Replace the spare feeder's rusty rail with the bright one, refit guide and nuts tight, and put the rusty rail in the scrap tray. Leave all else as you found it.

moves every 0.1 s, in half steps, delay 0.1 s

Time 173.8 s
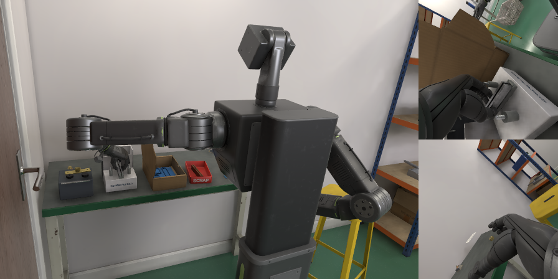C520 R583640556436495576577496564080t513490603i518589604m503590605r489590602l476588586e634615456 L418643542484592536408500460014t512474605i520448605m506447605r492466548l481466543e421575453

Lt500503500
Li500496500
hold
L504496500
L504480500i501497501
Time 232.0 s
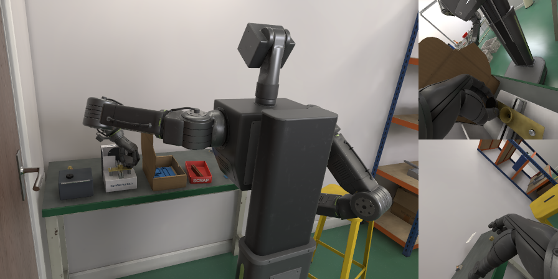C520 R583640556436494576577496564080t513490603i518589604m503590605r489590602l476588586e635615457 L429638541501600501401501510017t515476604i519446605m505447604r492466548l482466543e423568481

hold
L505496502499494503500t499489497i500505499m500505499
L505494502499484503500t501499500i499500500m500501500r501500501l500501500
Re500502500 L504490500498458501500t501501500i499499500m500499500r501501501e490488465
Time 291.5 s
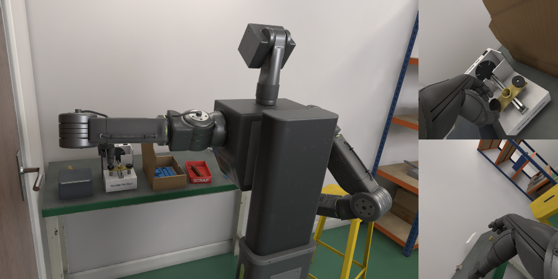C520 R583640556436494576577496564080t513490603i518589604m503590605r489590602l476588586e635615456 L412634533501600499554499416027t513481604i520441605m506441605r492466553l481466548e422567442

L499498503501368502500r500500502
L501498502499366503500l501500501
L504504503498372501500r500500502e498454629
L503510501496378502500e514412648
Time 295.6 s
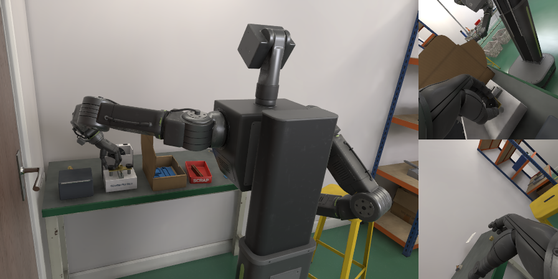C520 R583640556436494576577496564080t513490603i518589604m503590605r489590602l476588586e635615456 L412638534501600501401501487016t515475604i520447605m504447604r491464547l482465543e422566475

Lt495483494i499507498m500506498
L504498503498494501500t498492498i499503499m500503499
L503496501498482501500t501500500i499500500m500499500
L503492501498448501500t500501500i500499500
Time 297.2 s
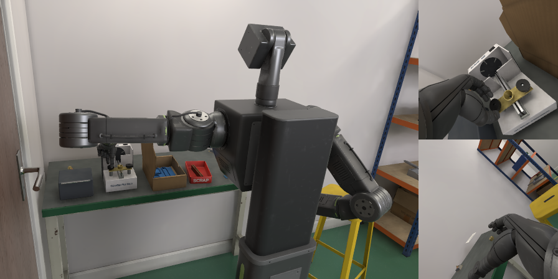C520 R583640556436494576577496564080t513490603i518589604m503590605r489590602l476588586e635615456 L412634533501600500569499427027t513481605i520441605m505441605r492467554l482467547e422567443

L501498502501366502500r500500502l501500501
L504502503499370503500l501500501e493472618
L504506503496376502500l500500501e506434645
L500510500496384502500l500500501e521406649
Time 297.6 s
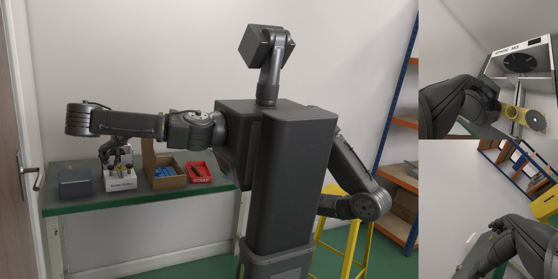C520 R583640556436494576577496564080t513490603i518589604m503590605r489590602l476588586e635615456 L413635534502600501599499485027t512481605i520441605m505441605r492466555l482467548e420563461

L496512497497406504500l500500501e528420626
L494514496497432504500e525456592
L498512496496462502500l500500501e516484552
hold
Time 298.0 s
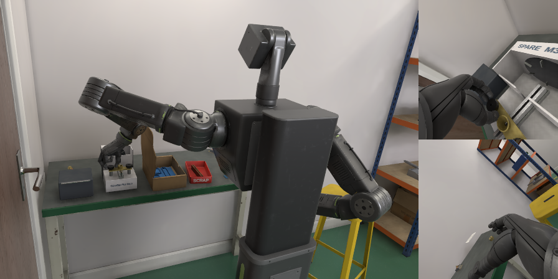C520 R583640556436495576577496564080t513490603i518589604m503590605r489590602l476588586e635615456 L412637534500600501595500531027t512480604i520441605m505441605r492466556l482467549e424553478

L501502497498494501500
Lt501501500
hold
Lt500497500i500502500m500502500
L502498499500502500500t500495500i500504500m500504500
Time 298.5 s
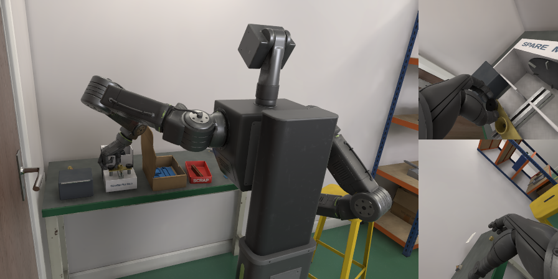C520 R583640556436495576577496564080t513490603i518589604m503590605r489590602l476588586e635615456 L412638534499600500594500533027t512480604i520441605m505441605r492466556l482467550e425553479

L504498500500506500500i500504500
L504498498500510500500t500501500i500504500m500504500
L504498498500520500500t501495499i500501500m500501500l501500500
L502500499500556500500t502484495i499506498m499507497r500500498l501500499
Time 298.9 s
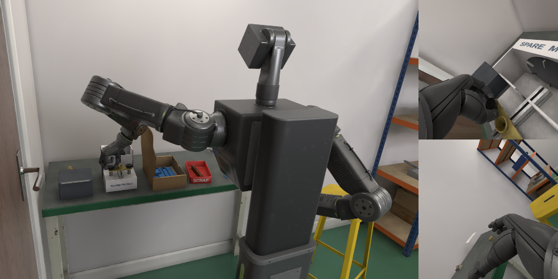C520 R583640556436495576577496564080t513490603i518589604m503590605r489590602l476588586e635615456 L412638534500600500596500528021t513478605i520445605m505445605r492466556l482467550e424553478

L504500498500596500500t503473490i498511496m499511495l501500498e478526405
L504500498502624499500t502473488i498513495m499512494r500500497e474560364
L504498498502636499500t502473489m500513495l501500498e481582346
L501498497502638499500t501475489i499513495m500514494r500500498l500500498e494580350
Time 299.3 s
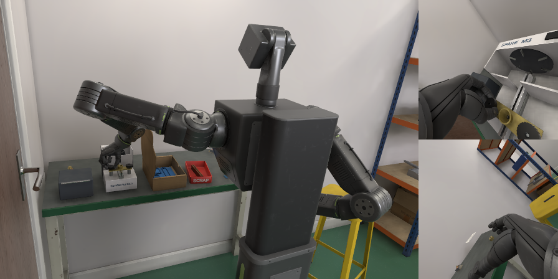C520 R583640556436494576577496564080t513490603i518589604m503590605r489590602l476588586e635615456 L413638534501600500597499476016t514473604i519446605m504445604r492466553l482467548e420560459

L499498498503638501500r500500498
L499498498503630501500i499513496r500500498l500500498
L502498499503624501500t501476490m500513495r500500498
L500498500502616499500t500477490i498511497r500500498l500499498
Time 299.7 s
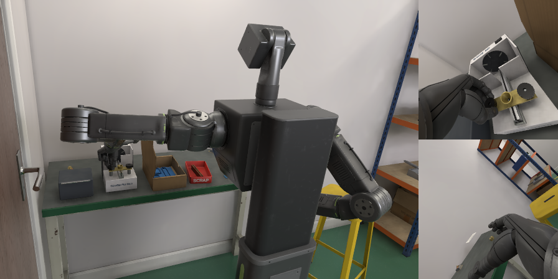C520 R583640556436494576577496564080t513490603i518589604m503590605r489590602l476588586e635615456 L413638534501600499542498409015t514474604i520447605m504445604r492467551l482467545e422567443

Re499500498 L500498500503610501500t500478491r500500498e500510500
L499498503503608501500t500480493i498509497m500511496r500499498l500499498
L499498503502614499500t500481493
L500498504502624499500t499483494i499508498m501510497r500499499l500499499
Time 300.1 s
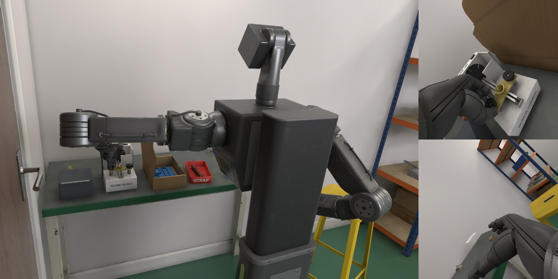C520 R583640556436494576577496564080t513490603i518589604m503590605r489590602l476588586e634615456 L412638533500600499478498402016t513474604i519446605m504445605r492466549l482466543e421568445

L502498504503632496500t499483494m501509497r500499499
L504498505503634496500
L504498505501616497500t498484495i499507498m500508497
L504498505500592500500t498485495i499506498r500499499e503506587
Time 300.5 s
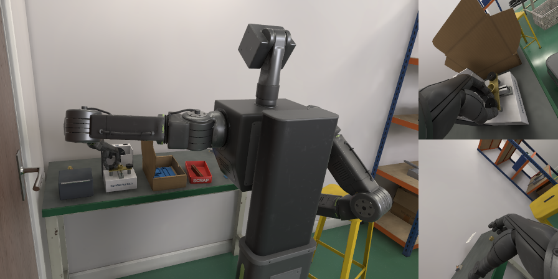C520 R583640556436494576577496564080t513490603i518589604m503590605r489590602l476588586e634615456 L412638534500600500422500437017t513475604i520447605m506446605r492465548l482465543e420570460

L506498504500572500500m499507497
L506500504498564501500t498485495i499505498m499505498e508486574
Re503498501 L505500502498554501500t497485495e511470572
L505500502496536502500t496483494
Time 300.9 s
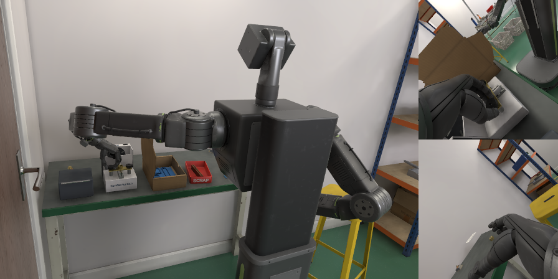C520 R583640556436494576577496564080t513490603i518589604m503590605r489590602l476588586e634615456 L412638534501600501402501480017t515476605i520447605m504447604r492464547l482465543e421569472

Lt496480493i499507498m501506498
L505500502t496478492i499508497m501507497
hold
hold
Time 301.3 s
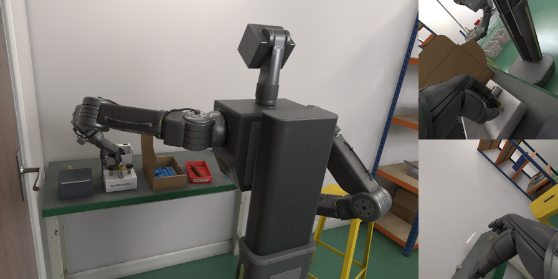C520 R583640556436494576577496564080t513490603i518589604m503590605r489590602l476588586e635615456 L412638534501600500401501487017t515476604i520447605m505447604r492464547l482465543e422567475

L504498500498490501500t497487496i499505499m500504499
L504496500498472501500t499498500i500501500m500501500
L502490499498436501500t500501500i500499500m500499500
L502484499498404501500t500502500i500498500m500498500e489500395
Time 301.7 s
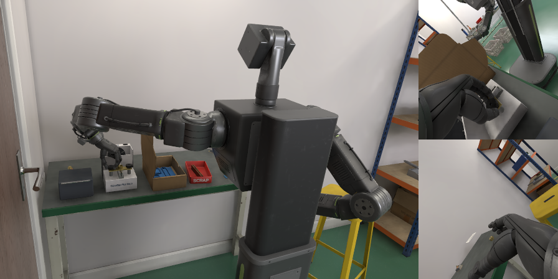C520 R583640556436494576577496564080t513490603i518589604m503590605r489590602l476588586e635615456 L412637534501600500404501472019t514478605i520446605m505446605r492464547l482465543e421566471

L499478498498380501500t500501499i500497500m500498499
L500476496500370500500t500502500i500497500m500498500
L500482496500368500500t500503500m500497500r500500501l500500501
L503490496500370500500t499502500i500498500m500497500r500500503l501502502
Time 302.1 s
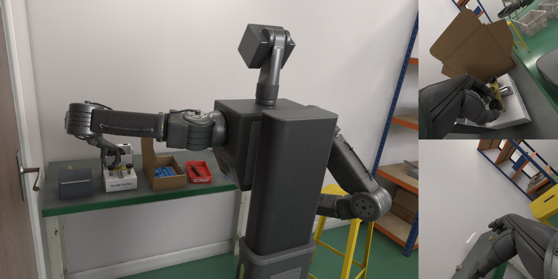C520 R583640556436494576577496564080t513490603i518589604m503590605r489590602l476588586e635615456 L412635534500600499439499421023t514479605i520443605m505444605r492464547l482465543e421566450

L504494500503374501500m500497500r500501503l501502503
L507496501503380501500i499499501r500502506l500502505
L507496501503382501500
L504496503503380501500i500499500r499500503l500500503
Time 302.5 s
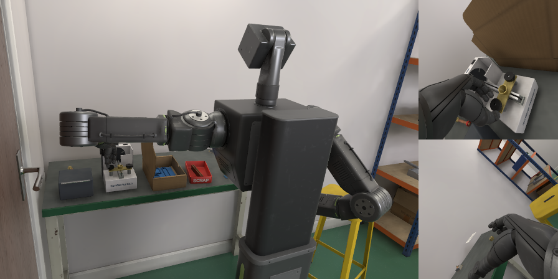C520 R583640556436494576577496564080t513490603i518589604m503590605r489590602l476588586e635615456 L412634533500600499509499400027t513481604i520441605m505441605r492466552l482467547e422568440

L499496503503376501500r500500502
L498496505504370503500r500500502l501500501
L499498503501368502500
L499498503499366503500l500500501
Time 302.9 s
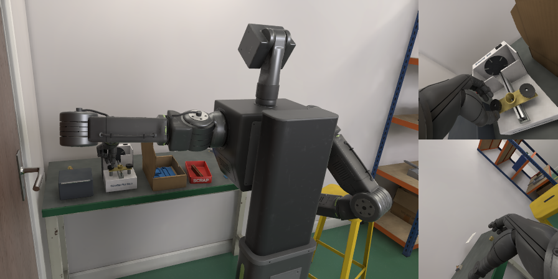C520 R583640556436494576577496564080t513490603i518589604m503590605r489590602l476588586e635615456 L412634534501600501579499439028t513481604i520441605m505441605r492466555l482467549e421567447

L504504503498372501500e496462623
L504508500496380502500e510424645
L501510497497392504500e524404641
L496512495495414504500e528430617
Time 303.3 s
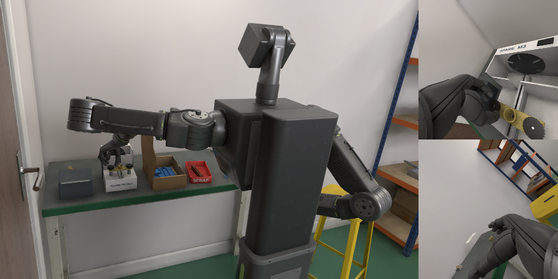C520 R583640556436495576577496564080t513490603i518589604m503590605r489590602l476588586e635615456 L413636534501600501600499506028t513481604i520441605m505441605r492466556l482467550e422557469

L496514495497440504500e522462576
L498512496496468502500
L499506498498486501500t500501500
hold
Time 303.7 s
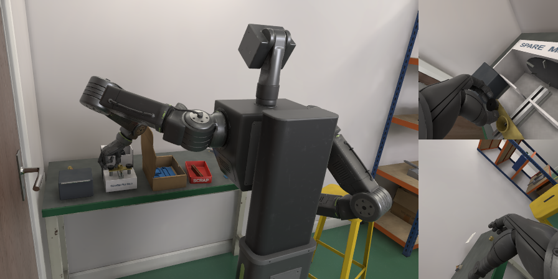C520 R583640556436495576577496564080t513490603i518589604m503590605r489590602l476588586e635615456 L412638534500600500595500532027t513480604i520441605m505441605r492466556l482467550e424553479

hold
Lt500501500
Lt500497500i500503500m500503500
L502500499500502500500t500496500i500504500m500504500
L504500500500506500500i500504500
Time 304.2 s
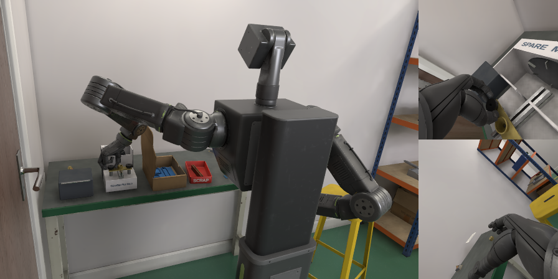C520 R583640556436495576577496564080t513490603i518589604m503590605r489590602l476588586e635615456 L412638534500600500595500532023t512479604i520443605m505443605r492466556l482467550e425553479

L504500500500510500500t500501500i500504500m500504500
L502498499500526500500t501496499i499501500m500501500
L502498499500564500500t501485496i499506498m499506498r500500498l500500498
L504500498502602499500t503475491i498511496m499511495l501500498e476534396
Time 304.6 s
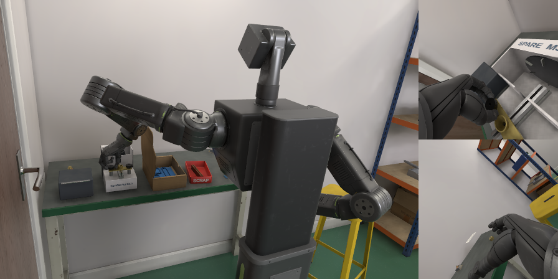C520 R583640556436495576577496564080t513490603i518589604m503590605r489590602l476588586e635615456 L412638534500600500597500523020t513477604i520445605m505445605r492466556l482467550e424553476

L504498500502628499500t502473489i498512495m499512494r500500497e474564355
L504498498502636499500t502474489i498513496m500514494l501499498e483582340
L501498497503638501500r500500498e499580355
L501498497503636501500i499513496r500500498l500500498
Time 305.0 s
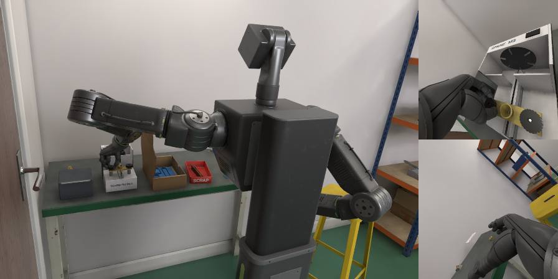C520 R583640556436494576577496564080t513490603i518589604m503590605r489590602l476588586e635615456 L413638534501600499583499444015t514474604i519447605m505445604r492466552l483466547e420564452

L499498498503630501500t501476490r500500498l500500498
L500498500503622501500t501478491i499512496m500513495r500500498
L500498500503614501500t500479492i498510497m500512496r500500498l500500498
L498498501503608501500t500480493i498509497m500511496r500500498
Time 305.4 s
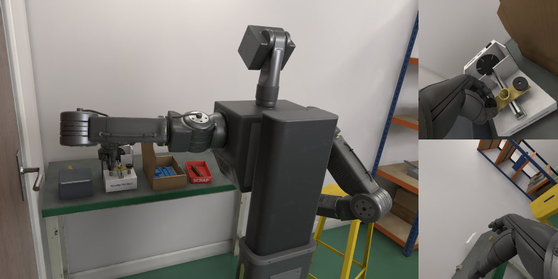C520 R583640556436494576577496564080t513490603i518589604m503590605r489590602l476588586e635616456 L413638534501600499531498405015t513474604i520447605m505445605r492466550l482466545e422568442

L499498503503610501500t500482493i498508497m499510496r500500498l500499498
L499498503502616499500t500483494r500499498
L500498504502626499500t500484495i499507498m499509497
L502498504501634497500l500499499
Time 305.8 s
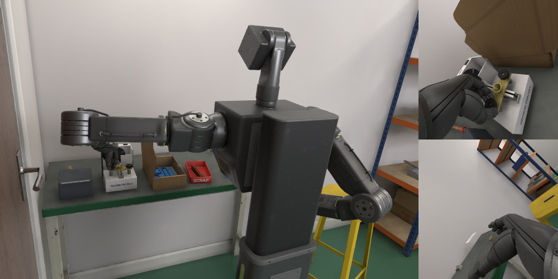C520 R583640556436494576577496564080t513490603i518589604m503590605r489590602l476588586e635616456 L412638533500600499457499410016t514475604i520447605m505446605r492466548l482466543e421568449

L503498505503632496500t499482493i499509497m500509496r499499499
L504498505501610497500
L504498505502586499500
L504496505500568500500t498480493r500499500
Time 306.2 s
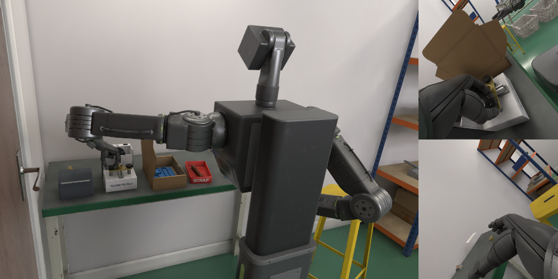C520 R583640556436495576577496564080t513490603i518589604m503590605r489590602l476588586e635616456 L412638534501600500410501456016t515475604i520447605m504447604r491465547l482465543e420570464

L506500504498562501500t498476491i498510497m500510496e508494569
Re499496503 L506500504498552501500t497475490i498511496e512474567
L505498502
Lt495476490i499510496m501506497
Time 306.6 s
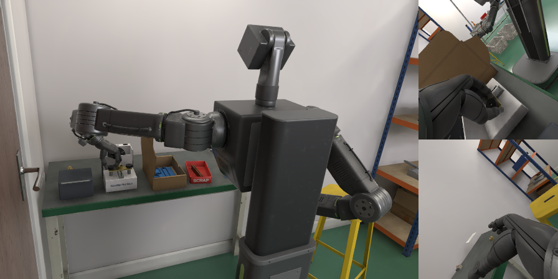C520 R583640556436494576577496564080t513490603i518589604m503590605r489590602l476588586e635615456 L412638534501600501401502485015t516476604i520447605m504448604r492464547l482465543e422567474

Lt494478491i499509497
L504500503t493480493i499508498m501505498
Lt493481493i498507498
Lt493482494i498507498m501505498
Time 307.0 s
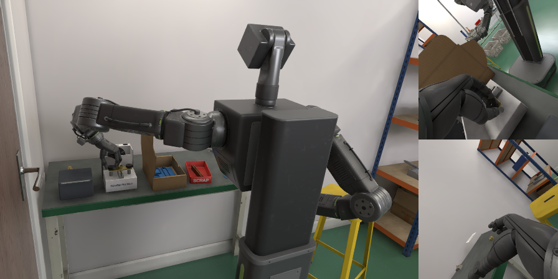C520 R583640556436494576577496564080t513490603i518589604m503590605r489590602l476588586e635615456 L412638534501600501401502486016t515476604i521447605m505447604r492464547l482465543e422567475

Lt493484494i499506498m500504498
L505500502497498504500t496491497i500503499m500502499
L504498503496486502500t500499500i500501500m499500500
L503494501496460502500t500501500i500499500m500499500
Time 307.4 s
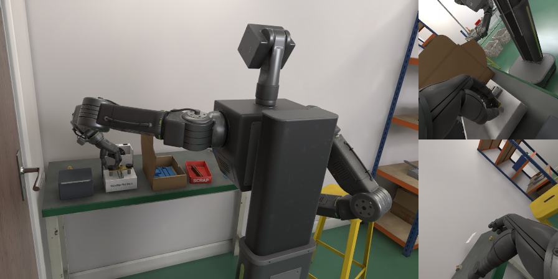C520 R583640556436494576577496564080t513490603i518589604m503590605r489590602l476588586e635615456 L412638534501600500401501484018t515477604i521447605m505447605r492464547l482465543e422567474

L503488501498424501500t500501500i500498500m500498500e487502420
L499482498499392503500t500501500i500497500m500497500
L497476495501376502500t500501500i500497500m500497500
L499478494500370500500t500503500i500497500m500497500
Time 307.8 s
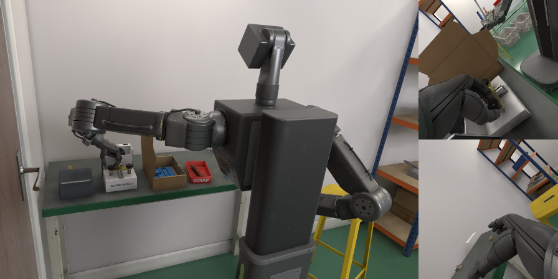C520 R583640556436495576577496564080t513490603i518589604m503590605r489590602l476588586e635615456 L412636534500600499418500443022t515479605i521444605m505445605r492464547l482465543e420567458

L503486496500368500500t499502500i500497500m500497500r500501502l500501501
L504494498500370500500r500501503l500502505
L505496502503378501500t498500500i499499500l500501503
L505496502503382501500r500501505l501502503
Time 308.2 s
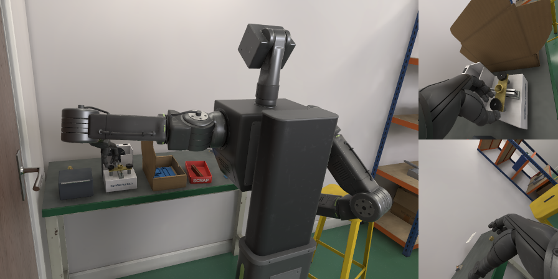C520 R583640556436494576577496564080t513490603i518589604m503590605r489590602l476588586e635615456 L411634533500600498490498401027t514481605i520441605m505441605r492465550l482466546e422567442

L505496502503384501500l501501504
L504496503503380501500r500501504
L499496503504376503500
L499496503504372503500r500500502
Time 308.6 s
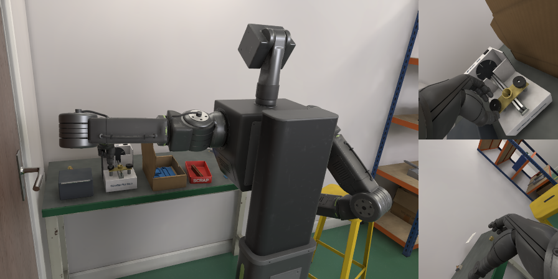C520 R583640556436494576577496564080t513490603i518589604m503590605r489590602l476588586e635615456 L412634533501600499556499417028t513481605i520441605m505441605r492466554l482468549e422567442

L499498503501368502500
L501500502501368502500
L504504503498374501500e501448634
L503508501496380502500e516414652
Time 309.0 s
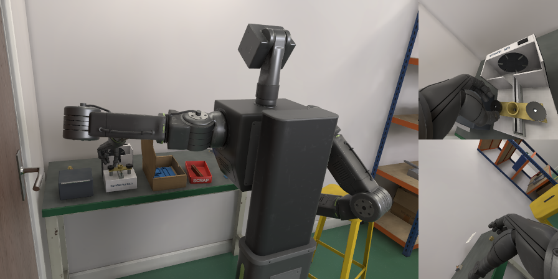C520 R583640556436494576577496564080t513490603i518589604m503590605r489590602l476588586e635615456 L413635534502600502598499479028t513481605i520441605m505441605r492466555l482468550e420565458

L497510499495396504500e527408642
L494514496495420504500e528440606
L496514495497450504500e520474566
L500510496498476501500
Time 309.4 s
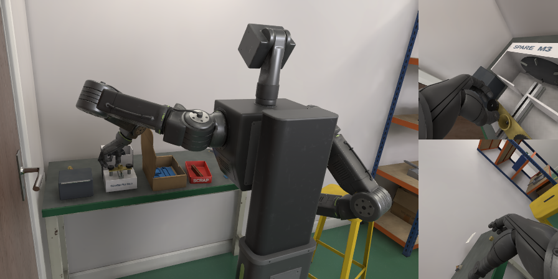C520 R583640556436495576577496564080t513490603i518589604m503590605r489590602l476588586e635615456 L412637534500600501596500529027t512480604i520441605m505441605r492466555l482468550e424553477

L501504497
hold
hold
Lt501500500
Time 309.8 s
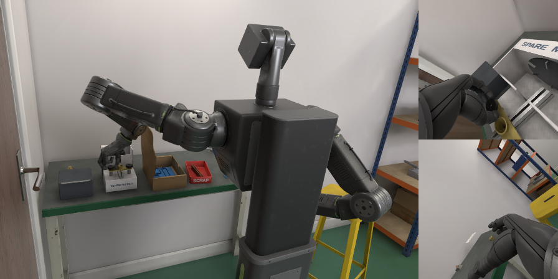C520 R583640556436495576577496564080t513490603i518589604m503590605r489590602l476588586e635615456 L412638534499600500595500533026t512480604i520441605m505441605r492466555l482468550e424553479

L504498498500502500500t500495500i500505500m500504501
L505498497500504500500
L504498498500508500500t500495500i500505500m500504500
L504498498500520500500t500497499i500501499m500501499
L502500499500556500500t501489496i499505498m500505497r500500498l500499499
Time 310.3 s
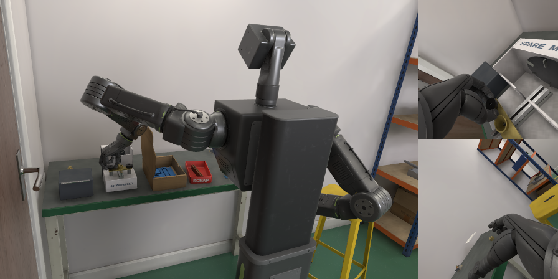C520 R583640556436495576577496564080t513490603i518589604m503590605r489590602l476588586e635615456 L412638534500600500595500530020t513477605i520445606m505444606r492466555l482468550e424553478

L504500498500596500500t502480493i499509497m500509496l500500498e478526405
L504500498502624499500t502475490i499512496m500511495r500500497e475558366
L504498498502636499500t502474489i499512496m500512495l501500498e482582347
L502498499502638499500i498513496m500513495r500500498l501499498e495580352
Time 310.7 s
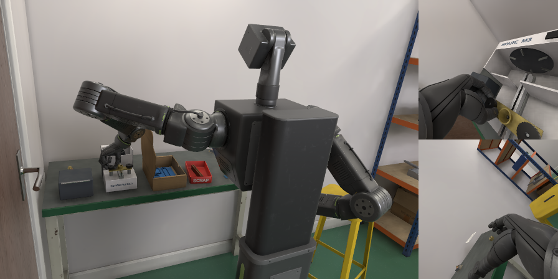C520 R583640556436494576577496564080t513490603i518589604m503590605r489590602l476588586e635615456 L413638534501600500597499476016t514474604i520446605m505445604r492466553l482467548e420560459

L500498500503638501500r500500498
L500498500503632501500r500500498l500500498
L502498499503624501500r500500498l500500498
L500498500503616501500t501477490i498512496r500500498
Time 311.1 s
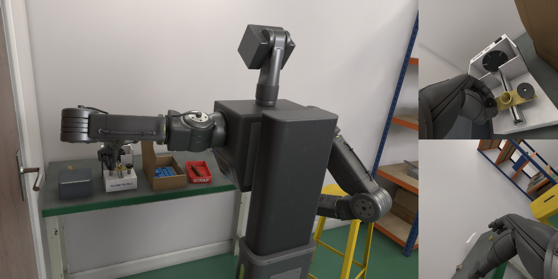C520 R583640556436494576577496564080t513490603i518589604m503590605r489590602l476588586e635615456 L413638534501600499550498413016t513474604i520446605m505445605r492466551l483467546e422568443

L500498500503610501500t501478491i498511496m499512495r500500498l500500498
Re500498500 L499498503503608501500t501480493i499510497m499511496r500499498l500499498e495506522
L499498503502614499500
L502498504502624499500t500481493i499509497m500510497
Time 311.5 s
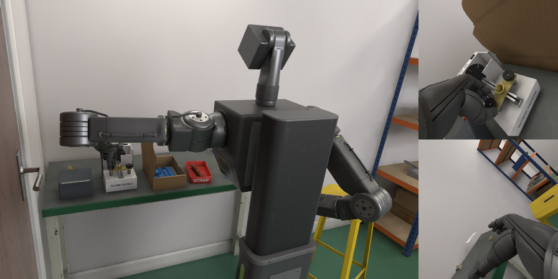C520 R583640556436494576577496564080t513490603i518589604m503590605r489590602l476588586e635615456 L412638533500600499487499401016t514474604i520446605m504446604r492466548l482466544e421568445

L503498505502632499500m501509497r499499499l500499499
L504498505502634499500t499483494i498508498m501508497
L504498505501616497500e500504604
L506498504499592498500t498484494m500507497r500499499
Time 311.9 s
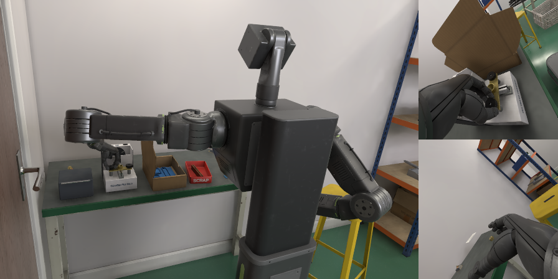C520 R583640556436494576577496564080t513490603i518589604m503590605r489590602l476588586e634615456 L412638534500600500422500437016t514475604i520446605m505446605r491465547l482465543e420570460

L506498504499572498500i499507497
Re500502500 L508500503498564501500t497484495m500506498e509496571
Re499504498 L508500503498556501500t496483494m500504498e511476570
L505498502t496479492i499509497m500505498
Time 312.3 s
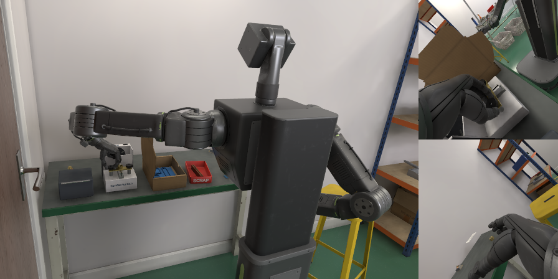C520 R583640556436494576577496564080t513490603i518589604m503590605r489590602l476588586e634615456 L412638534501600501402502480016t517476604i520447604m504449604r492464547l482465542e421569472

L504500500496518502500t495477491
Lt494476491i499510497
Lt494477491m501505497
L507500501t493478491
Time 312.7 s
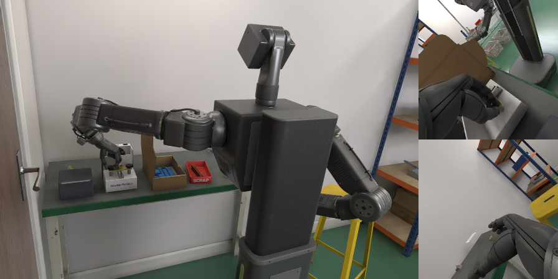C520 R583640556436495576577496564080t513490603i518589604m503590605r489590602l476588586e634615456 L412638534502600501401502486016t516475604i520446605m504448605r492464547l482465542e422567475

L507500501497498504500t496487495i499506498m501503498
L504498500497488504500t500498500i500501500m500501500
L504494500496464502500t501500500i500499500m499499500
L504488498496428502500t501501500i500498500m499498500
